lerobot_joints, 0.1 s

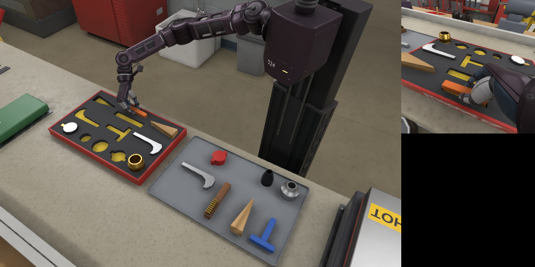R joints 53 58 -62 51 124 -62 -35, 521 -359 46, -21 47 -86, 94 33 -6, 7, tips 13 24 105, 13 51 105, 6 37 57, -8 34 50, -18 34 46. Torso joints 742. Base. Camera 861 504 849, -42 -54 -73, -78 62 0
{"j1.pos": 53.3, "j2.pos": 57.7, "j3.pos": -62.2, "j4.pos": 50.9, "j5.pos": 123.5, "j6.pos": -62.1, "j7.pos": -35.3, "grip.pos": 9, "thumb_x.pos": 12.8, "thumb_y.pos": 24.1, "thumb_z.pos": 104.9, "index_x.pos": 13.0, "index_y.pos": 50.7, "index_z.pos": 105.4, "middle_x.pos": 5.7, "middle_y.pos": 37.0, "middle_z.pos": 56.8, "ring_x.pos": -8.2, "ring_y.pos": 34.4, "ring_z.pos": 50.4, "little_x.pos": -18.1, "little_y.pos": 33.9, "little_z.pos": 45.6, "t1.pos": 741.7, "forward.pos": 0.0, "left.pos": 0.0, "turn_left.pos": 0.0}

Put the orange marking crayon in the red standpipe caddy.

{"j1.pos": 50.6, "j2.pos": 57.2, "j3.pos": -59.2, "j4.pos": 48.5, "j5.pos": 127.7, "j6.pos": -62.8, "j7.pos": -40.2, "grip.pos": 0, "thumb_x.pos": 14.5, "thumb_y.pos": 31.2, "thumb_z.pos": 103.4, "index_x.pos": 13.8, "index_y.pos": 45.1, "index_z.pos": 103.8, "middle_x.pos": 5.6, "middle_y.pos": 37.0, "middle_z.pos": 56.7, "ring_x.pos": -8.2, "ring_y.pos": 34.4, "ring_z.pos": 50.2, "little_x.pos": -17.9, "little_y.pos": 33.9, "little_z.pos": 45.5, "t1.pos": 741.6, "forward.pos": 0.1, "left.pos": 0.0, "turn_left.pos": 0.0}
